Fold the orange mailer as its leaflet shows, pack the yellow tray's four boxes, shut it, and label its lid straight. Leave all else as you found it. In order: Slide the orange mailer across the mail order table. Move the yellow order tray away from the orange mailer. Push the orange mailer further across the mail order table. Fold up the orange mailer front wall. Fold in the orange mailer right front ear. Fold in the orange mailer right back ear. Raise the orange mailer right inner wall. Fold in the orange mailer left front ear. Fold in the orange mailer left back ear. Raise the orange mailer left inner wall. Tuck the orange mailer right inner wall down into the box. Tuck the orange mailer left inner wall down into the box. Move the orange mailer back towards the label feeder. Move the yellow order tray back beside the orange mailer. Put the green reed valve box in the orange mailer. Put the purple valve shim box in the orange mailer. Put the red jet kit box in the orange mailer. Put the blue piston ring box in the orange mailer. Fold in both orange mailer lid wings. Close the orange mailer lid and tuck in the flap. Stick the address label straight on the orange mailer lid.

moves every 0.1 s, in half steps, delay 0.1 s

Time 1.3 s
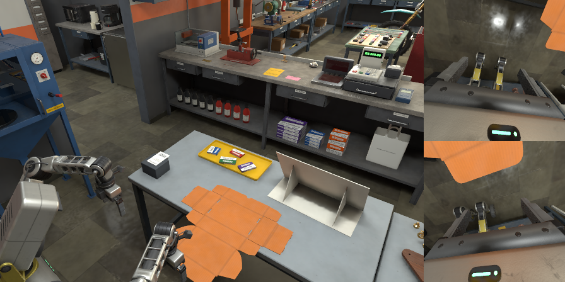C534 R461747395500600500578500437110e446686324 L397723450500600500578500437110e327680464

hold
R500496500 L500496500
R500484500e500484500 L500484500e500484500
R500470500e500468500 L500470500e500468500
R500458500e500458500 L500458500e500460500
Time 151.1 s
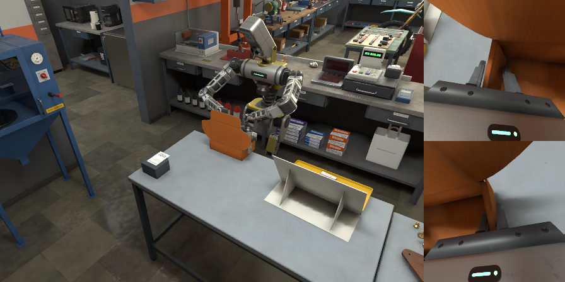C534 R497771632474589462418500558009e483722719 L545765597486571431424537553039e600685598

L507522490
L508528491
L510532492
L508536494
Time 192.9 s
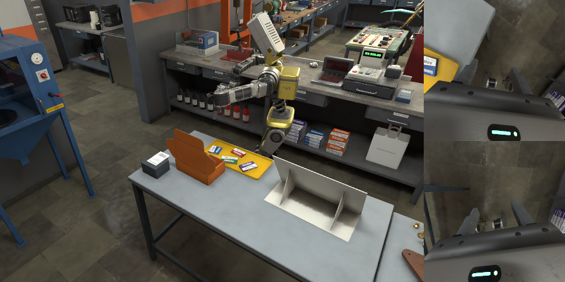C534 R525743758475597507529500596070e580690814 L500743674475597507529500596070e512674600

B524502581
L500498500500498500500 B525502583
B526502583
B526502583
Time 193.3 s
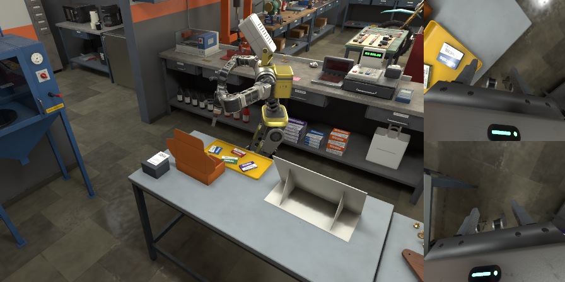C534 R500743738474597501504500600070e539690806 L497743651474597501504500600070e526674582

B525502583
B524502582
B524502580
B524502579
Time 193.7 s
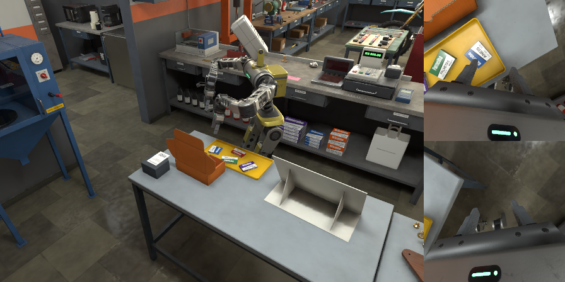C534 R480743713475597494478500598070e500690788 L499743627475597494478500598070e545674568

B524501576
B523501573
B521501570
B520502567
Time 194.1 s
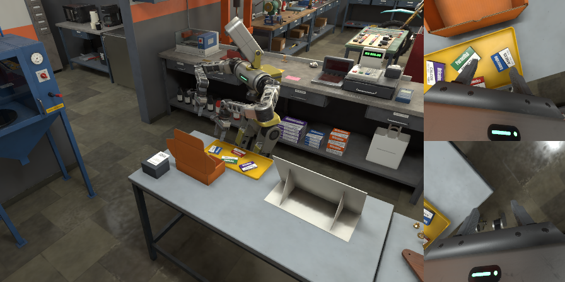C534 R468743688477597489459500591070e469690762 L504743609476597489458500591070e564674559

B519501562
B517501557
L499500501 B516501552
B515501548
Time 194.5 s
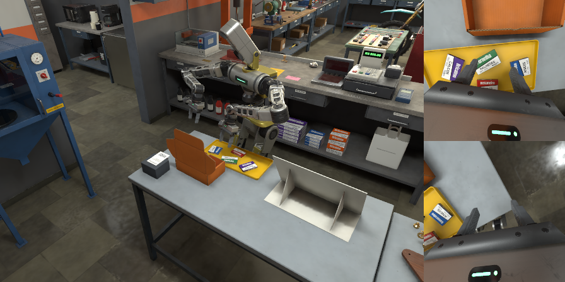C534 R462743660480597484440500580070e449690737 L515743591479597484439500579070e582674556

R500500500 B513500542
R499500501 B511500536
L499500501500502500500 B509500530
B507500524
